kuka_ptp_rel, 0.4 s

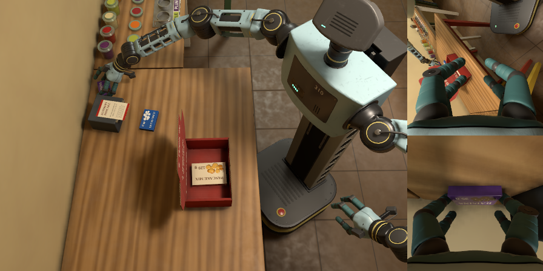R joints 60 58 -77 43 89 -26 -90, 633 -607 886, 67 -20 -72, 28 96 0, 77, tips 19 -47 131, 19 47 131, -19 46 131, -19 -45 131. L joints 57 131 -74 130 147 -75 -105, 229 332 1061, 0 -71 -70, 1 70 -71, 32, tips 18 24 131, 19 -24 131, -19 -24 131, -19 25 131. Torso joints 740. Base. Camera 728 404 2184, -23 -40 -89, -85 53 -3

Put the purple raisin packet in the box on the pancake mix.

R: PTP_REL {A1 0.08, A2 0.00, A3 -0.05, A4 0.08, A5 -0.17, A6 -0.04, A7 0.20}
R: GRIP(56.3)
R: SET_thumb({thumb_x 0.0, thumb_y 5.5, thumb_z -0.3})
R: SET_index({index_x 0.0, index_y -6.6, index_z -0.2})
R: SET_middle({middle_x 0.0, middle_y -6.7, middle_z -0.1})
R: SET_ring({ring_x 0.0, ring_y 7.9, ring_z -0.1})
L: GRIP(32.5)
